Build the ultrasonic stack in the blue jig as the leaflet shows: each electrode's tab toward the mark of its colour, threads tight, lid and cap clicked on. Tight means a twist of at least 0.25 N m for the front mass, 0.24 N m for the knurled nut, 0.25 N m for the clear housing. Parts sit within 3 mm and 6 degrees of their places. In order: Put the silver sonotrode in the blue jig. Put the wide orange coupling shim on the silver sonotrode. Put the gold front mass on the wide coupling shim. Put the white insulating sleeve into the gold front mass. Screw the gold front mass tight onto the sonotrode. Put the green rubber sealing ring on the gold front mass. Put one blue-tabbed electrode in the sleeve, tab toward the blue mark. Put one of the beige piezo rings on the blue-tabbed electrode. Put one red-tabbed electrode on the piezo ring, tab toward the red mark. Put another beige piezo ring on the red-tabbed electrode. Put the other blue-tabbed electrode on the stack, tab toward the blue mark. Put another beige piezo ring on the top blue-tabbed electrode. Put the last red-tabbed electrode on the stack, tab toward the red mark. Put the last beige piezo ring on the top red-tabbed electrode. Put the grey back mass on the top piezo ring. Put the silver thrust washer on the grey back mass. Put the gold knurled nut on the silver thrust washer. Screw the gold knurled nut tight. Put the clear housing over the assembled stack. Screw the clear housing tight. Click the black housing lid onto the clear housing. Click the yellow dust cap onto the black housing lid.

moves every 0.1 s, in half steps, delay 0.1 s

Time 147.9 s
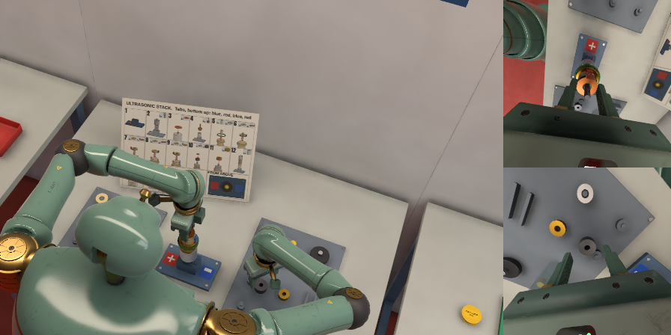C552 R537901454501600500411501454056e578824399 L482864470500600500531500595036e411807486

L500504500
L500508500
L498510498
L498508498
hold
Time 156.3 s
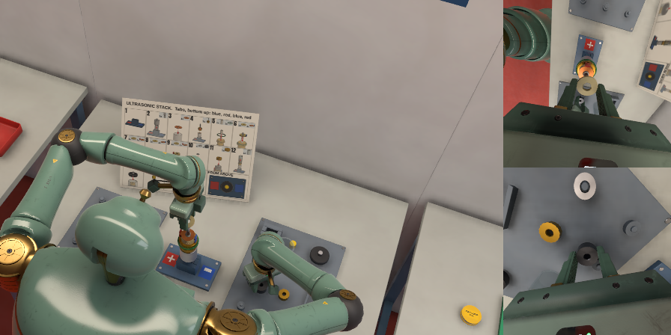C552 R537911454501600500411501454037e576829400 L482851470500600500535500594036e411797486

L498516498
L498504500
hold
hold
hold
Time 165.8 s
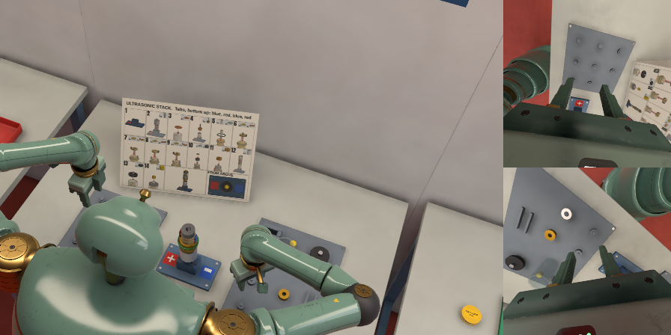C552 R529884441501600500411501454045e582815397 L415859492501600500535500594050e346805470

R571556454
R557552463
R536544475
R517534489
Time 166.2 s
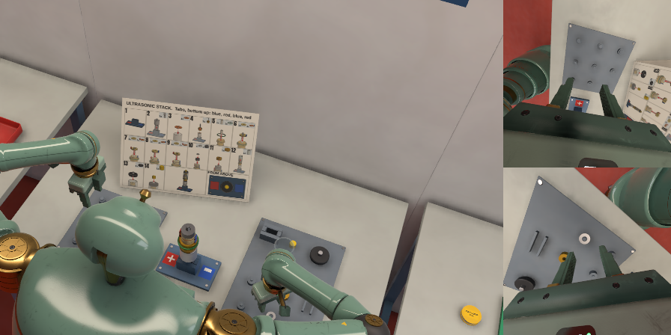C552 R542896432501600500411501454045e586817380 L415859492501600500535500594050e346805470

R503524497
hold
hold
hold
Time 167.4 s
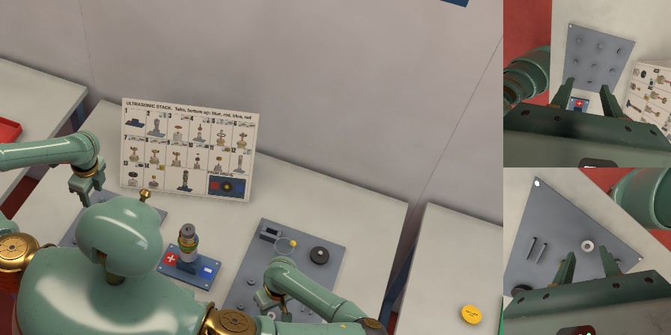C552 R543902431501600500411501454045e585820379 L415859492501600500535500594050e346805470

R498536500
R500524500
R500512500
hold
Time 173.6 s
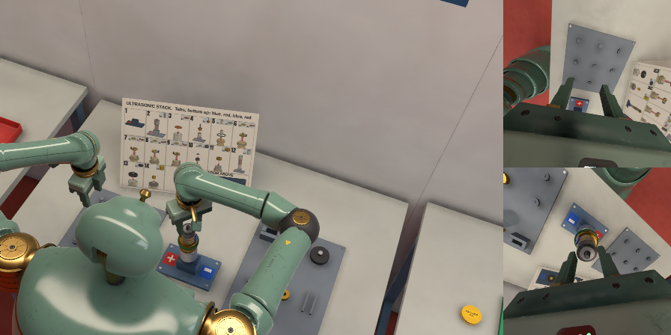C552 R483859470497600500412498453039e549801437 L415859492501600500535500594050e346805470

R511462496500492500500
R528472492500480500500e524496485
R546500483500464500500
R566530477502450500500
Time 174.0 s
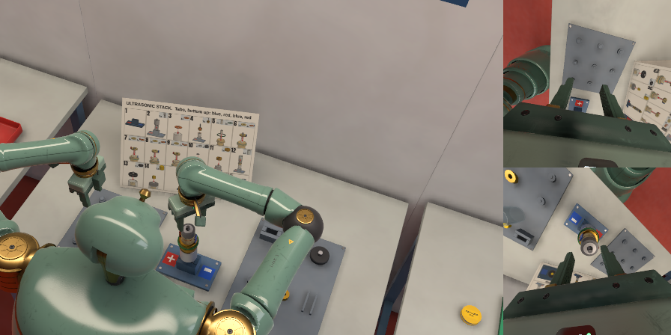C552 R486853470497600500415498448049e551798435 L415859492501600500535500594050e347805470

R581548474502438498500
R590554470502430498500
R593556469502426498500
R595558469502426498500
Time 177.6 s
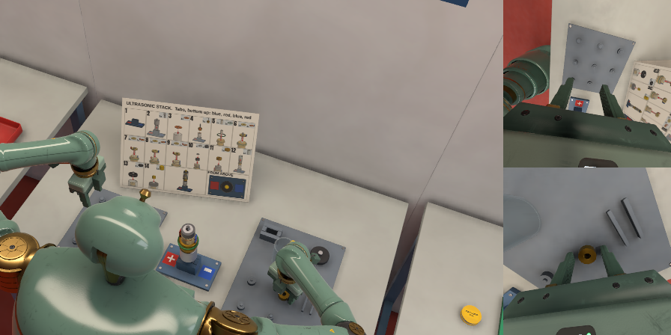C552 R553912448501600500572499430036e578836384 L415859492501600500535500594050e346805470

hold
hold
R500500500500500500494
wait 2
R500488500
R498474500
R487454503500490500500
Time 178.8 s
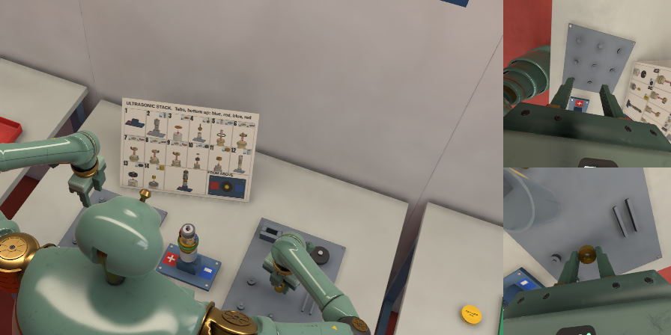C552 R548900450501600501581499442031e579832386 L415859492501600500535500594050e347805470

R415432525498436500500
R417432525500434500500
R417432525500434502500
R417432525500436502500
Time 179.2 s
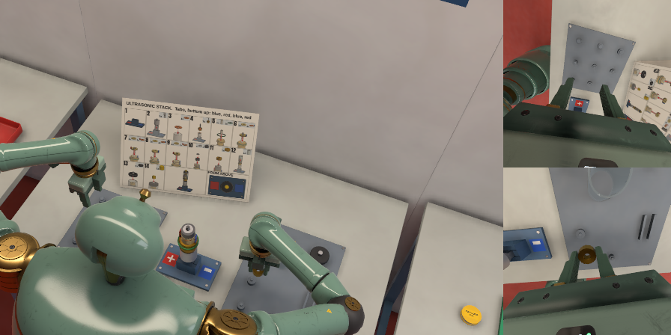C552 R531886455501600500599499484031e576830399 L415859492501600500535500594050e347805470

R417432525500436500500
R417432523500436500500
R417430525500436500500
R419432526500436500500
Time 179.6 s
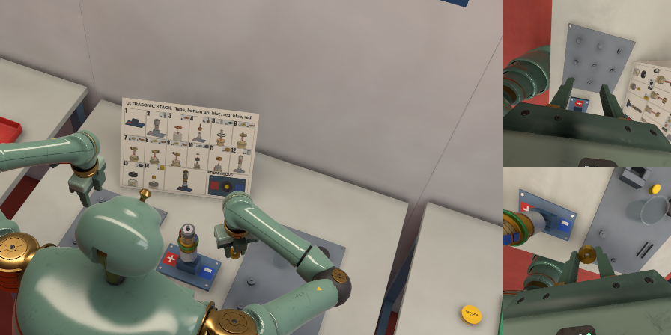C552 R513871461501600501595499531031e568825415 L415859492501600500535500594050e347805470

R419432526500436500500
R419432524500436502500
R421434524500438502500
R432444520500446500500
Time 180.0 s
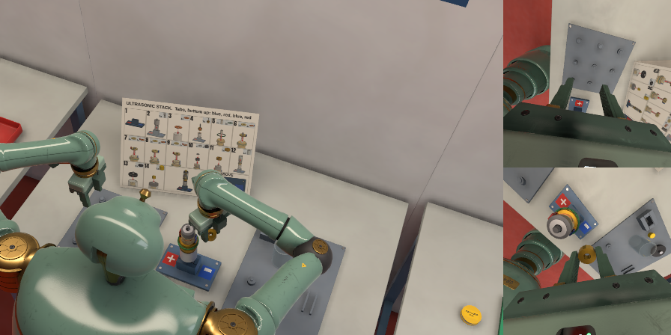C552 R496857466501600500571499571031e557817430 L415859492501600500535500594050e347805470

R443458517502458500500e448486534
R461486510502472502500
R478512506500482502500
R491524502500490500500
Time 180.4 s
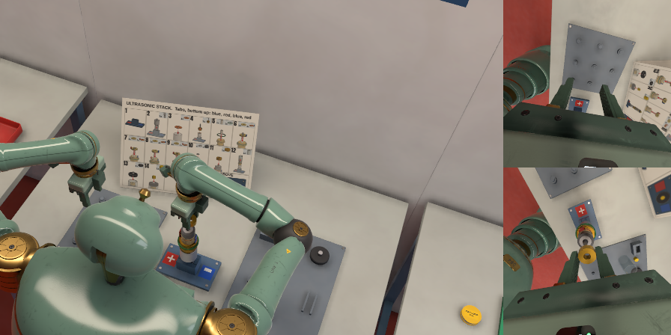C552 R484849470501600501545499589031e546813437 L415859492501600500535500594050e347805470

R496524501
R498514500
hold
hold
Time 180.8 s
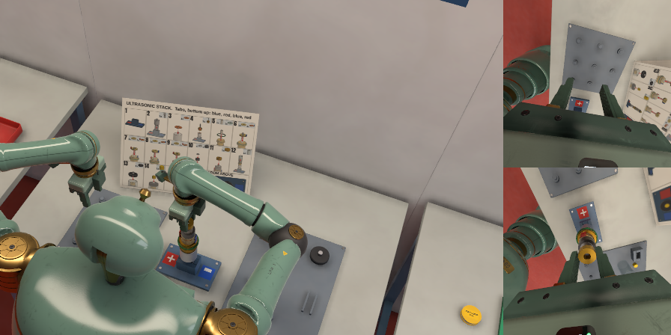C552 R483854470501600500541499591031e544818437 L415859492501600500535500594050e347805470

hold
hold
R500500498
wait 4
R500502498
R500506498
R500512498
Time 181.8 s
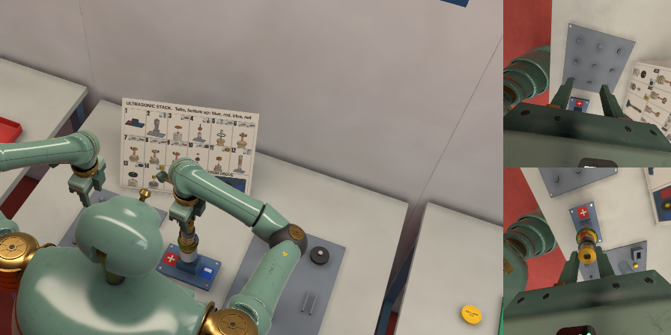C552 R483854470501600500541499591031e544818437 L415859492501600500535500594050e347805470

R500514500
R500514500
hold
hold
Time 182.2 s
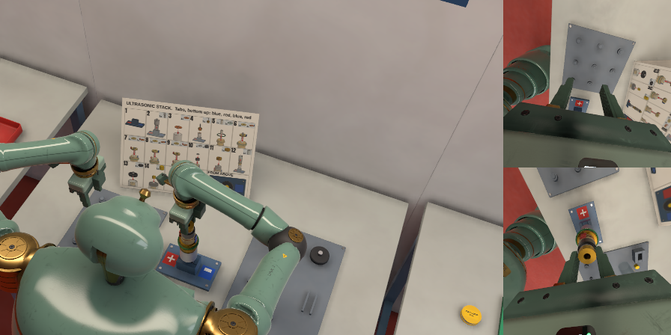C552 R483857470501600500541499591031e544820436 L415859492501600500535500594050e347805470

hold
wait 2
R500502498500546500500
R500504498500592500500
R502504500500614500500e512466502
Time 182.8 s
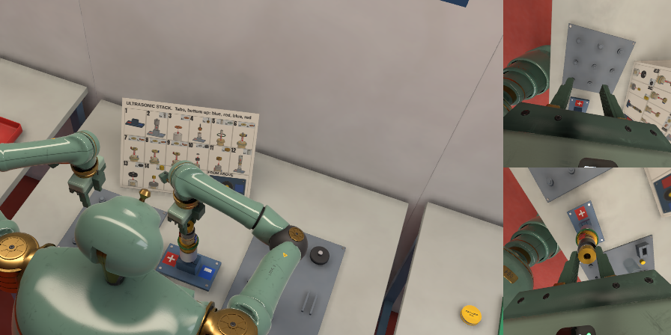C552 R483857470501600501559499581031e544819437 L415859492501600500535500594050e347805470

R502504500498616500500
R500502500498616500500
R500502498500616500500
R500502498500616500500
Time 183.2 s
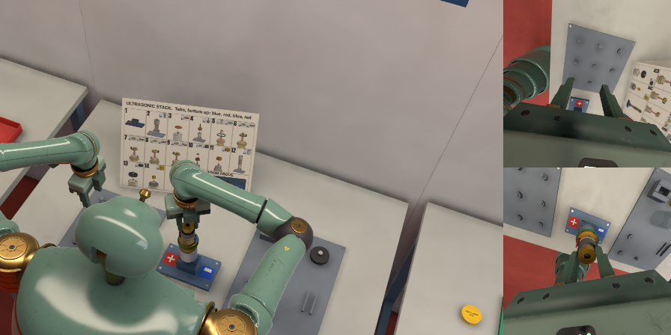C552 R483857470500600500599499511031e546811437 L415859492501600500535500594050e347805470

R500502498500616500500e504466501
R500502500498616500500
R500502498498614500500
R500502498498614500500
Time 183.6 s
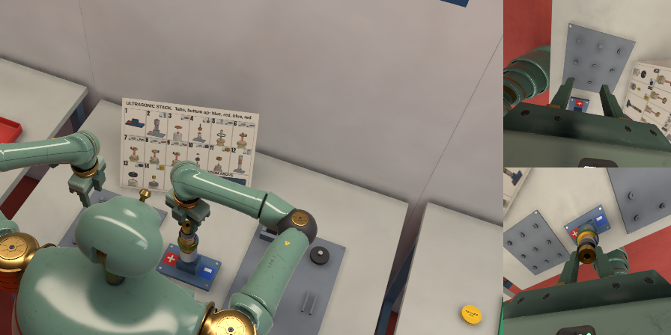C552 R483857470500600501575500434031e548803438 L415859492501600500535500594050e347805470

R500502498498614500500
R500502500498616500500
R500502498498616498500
R500502498500614498500
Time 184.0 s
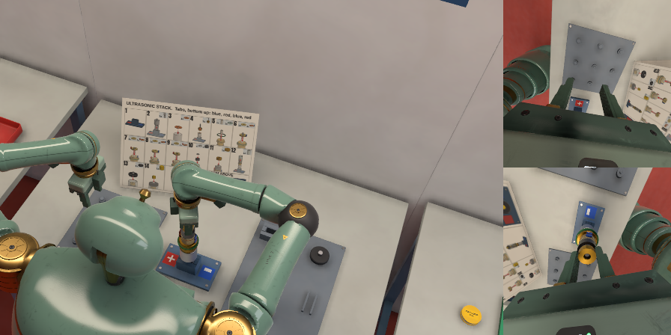C552 R483857470500600500501500400031e547794438 L415859492501600500535500594050e347805470

R500502498500614500500e494470499
R500502500500614500500
R500502500498614500500
R500502498498614500500
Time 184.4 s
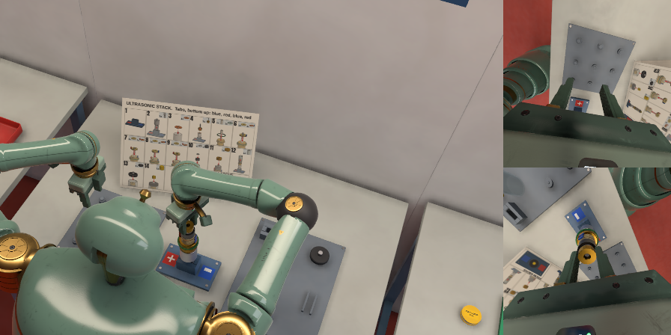C552 R483857470501600501428501431031e545786437 L415859492501600500535500594050e347805470

R500502498500616500500
R500502498500616500500
R500502500500614500500
R500502500498614498500
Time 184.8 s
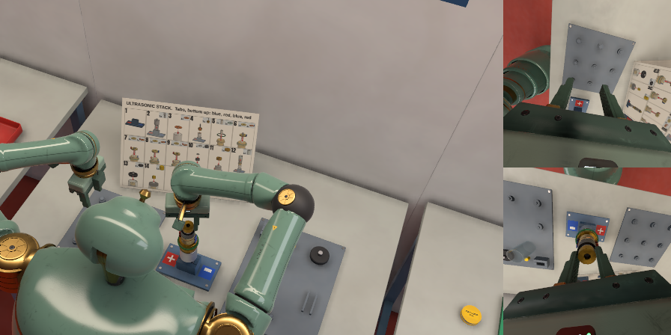C552 R483857470500600501400500507031e542777436 L415859492501600500535500594050e347805470

R500502498498614498500
R500502498500614498500
R500502498500608500500
R500502500500570500500
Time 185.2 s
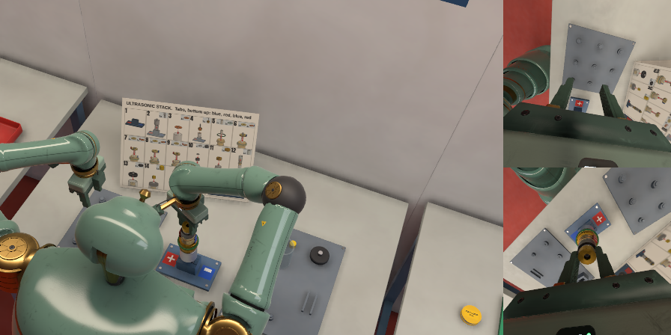C552 R483857470501600500437500578031e536768435 L415859492501600500535500594050e347805470

hold
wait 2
R500498500500500500500
hold
hold
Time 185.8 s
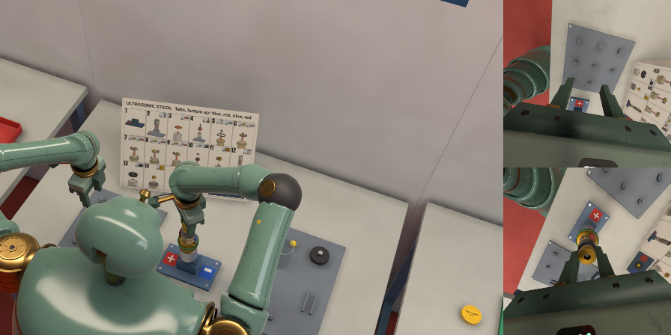C552 R483857470500600500456500590031e533765435 L415859492501600500535500594050e347805470

hold
R500500498500498500514
R500500498500500500510
R500500500500500500500
R500498500
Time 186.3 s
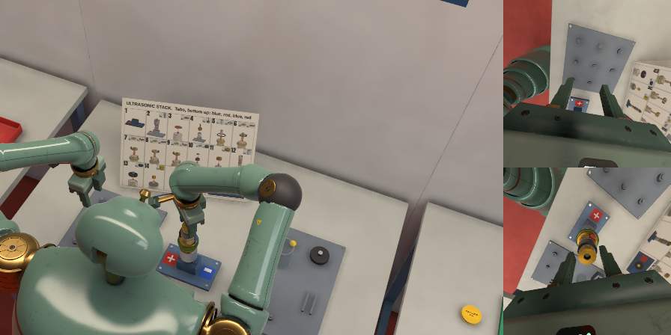C552 R483857470500600500455500589041e533765435 L415859492501600500535500594050e346805470

R500498498500482500500
R500500498500442500500
R500502498500408500500
R500502500502394500500
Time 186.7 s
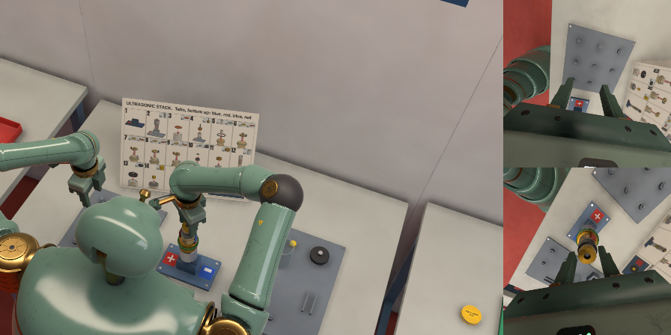C552 R483857470500600500440500580041e535767435 L415859492501600500535500594050e346805470

R500500500502392500500
R500500498500392500500
R498500498500392500500
R500500500500392500500
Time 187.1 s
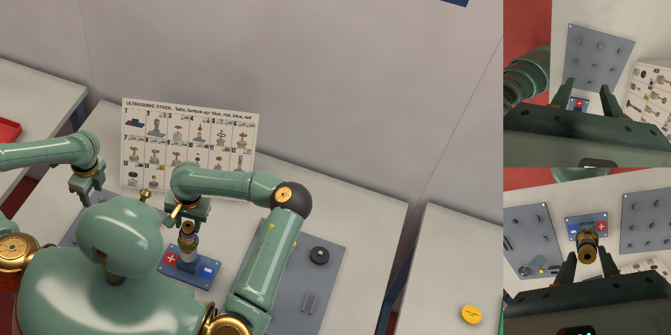C552 R483858470501600501401501516041e541776436 L415859492501600500535500594050e346805470

R500500500500390500500
R500500500500390500500
R500498498500392500500
R500498498500392500500
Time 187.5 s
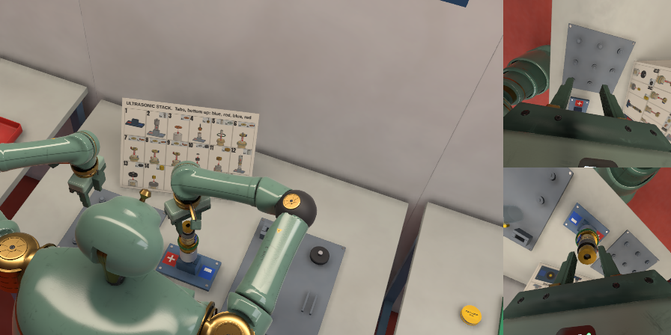C552 R483858470501600500420501441041e545785437 L415859492501600500535500594050e346805470

R498500498500392500500
R500500500500392500500
R500500500502392500500
R500500500502392500500
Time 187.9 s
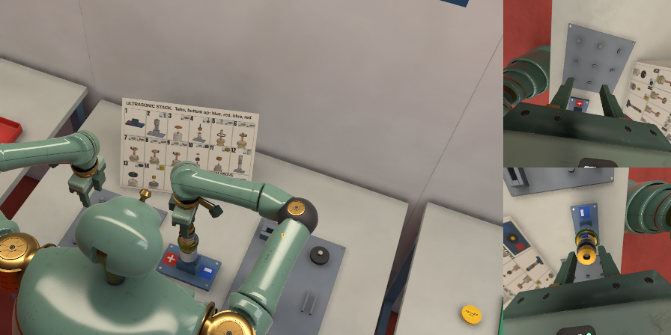C552 R483858470501600500485500401041e546793438 L415859492501600500535500594050e346805470

R500500498500392500500
R500500498500390500500
R500500500500390500500
R500500500500392500500
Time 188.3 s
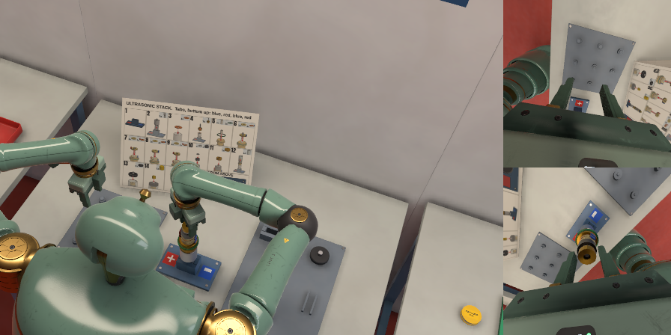C552 R483858470501600500559500419041e547800438 L415859492501600500535500594050e346805470

R498500498500392500500
R498500498502392500500
R500498500502392500500e497544497
R500498500500392500500
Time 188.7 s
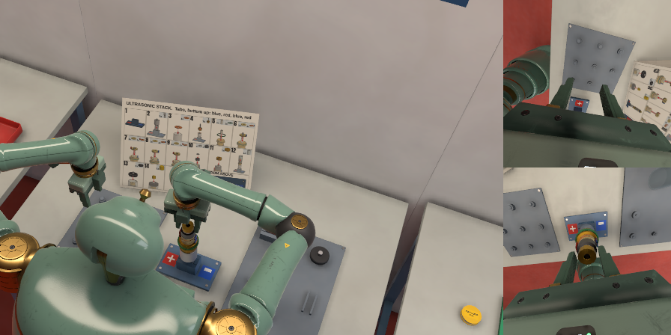C552 R483858470501600500599499485041e547808438 L415859492501600500535500594050e346805470

R500500498500392500500
R500500500500392500500
R500500500500392500500
R500500498500390500500
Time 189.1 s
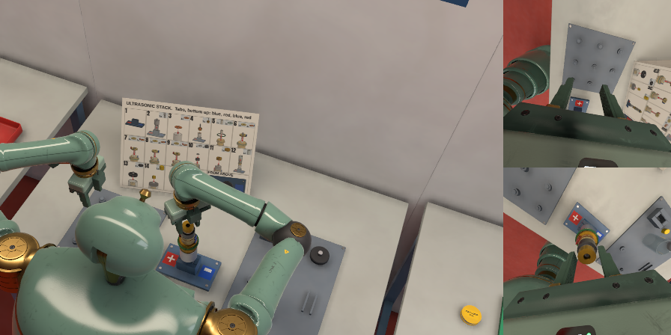C552 R483858470501600500581499559041e546816437 L415859492501600500535500594050e346805470

R500500498500408500500e489538496
R500500500500448500500
R498500500500500500485
R498500498500554500500
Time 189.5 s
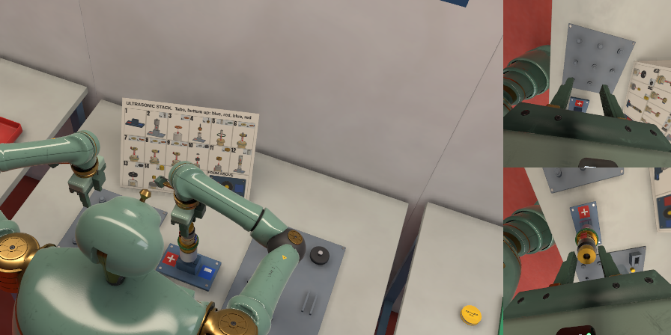C552 R483858470501600500531500595041e544823436 L415859492501600500535500594050e346805470

R500498498500592500500
R500498500500608500500
R500498500500610500500e510464502
R500500498500610500500
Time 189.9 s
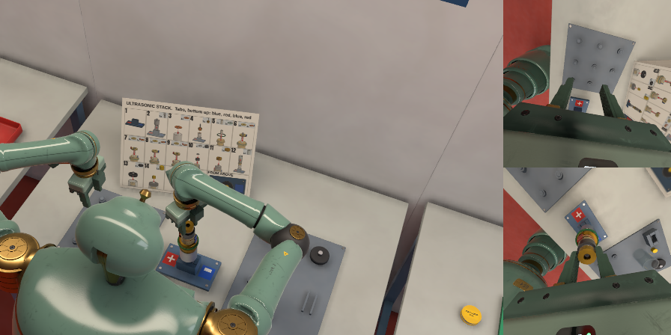C552 R483858470501600500576499565031e546817437 L415859492501600500535500594050e346805470

R500500498500608500500
R500500500500608500500
R500500500498608500500
R500500500498608500500
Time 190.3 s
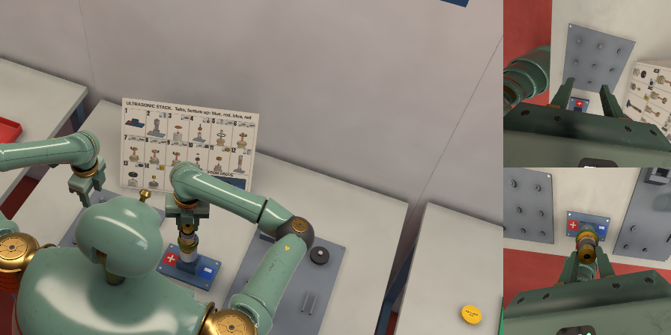C552 R483858470500600501600500492031e547809437 L415859492501600500535500594050e346805470

R500500498500608500500e500466502
R500500498500608498500
R500500498498608498500
R500500500498608500500
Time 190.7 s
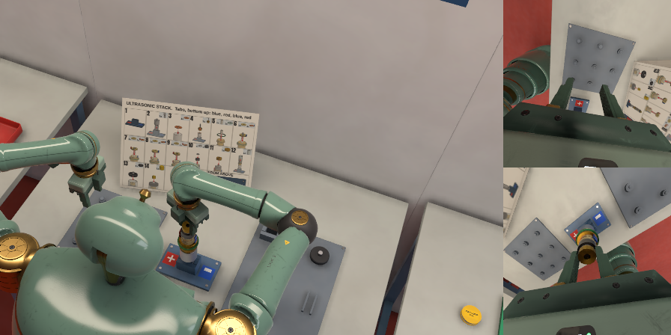C552 R483858470500600501565500424031e548801438 L415859492501600500535500594050e347805470

R500500498500610500500
R500500498500610500500
R500500498498608500500
R500500500498608500500e492470500
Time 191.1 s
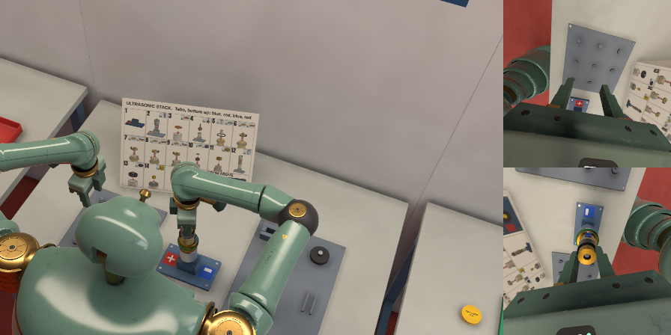C552 R483858470500600501492501400031e547792438 L415859492501600500535500594050e347805470

R500500500498608500500
R500500498500608500500
R500500498500608500500
R500500498498608500500
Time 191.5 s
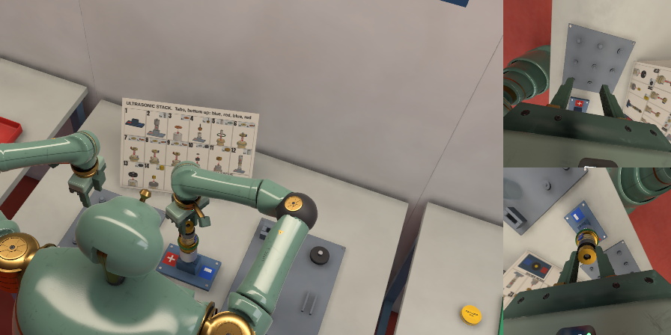C552 R483858470500600500424501435031e545785437 L415859492501600500535500594050e347805470

R500500500498608500500
R500500500500608500500
R500500498500608498500
R500500498500608498500
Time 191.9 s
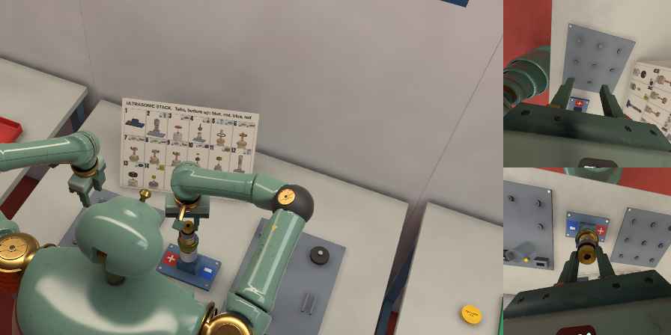C552 R483858470500600500400500507031e541777437 L415859492501600500535500594050e347805470

R500500498500610500500
R500500500500608500500
R500500500498592500500
R500500500498552500500
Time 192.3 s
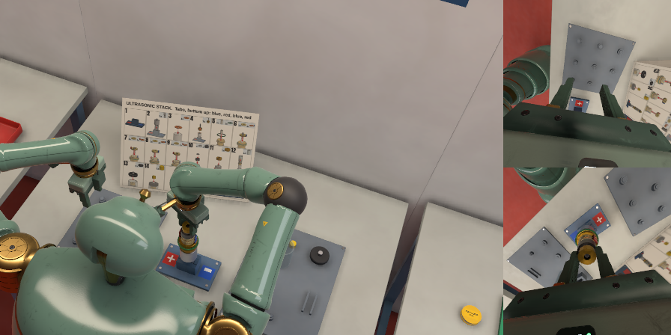C552 R483858470500600501434500575031e536768435 L415859492501600500535500594050e347805470

hold
R500500498500502498500
hold
hold
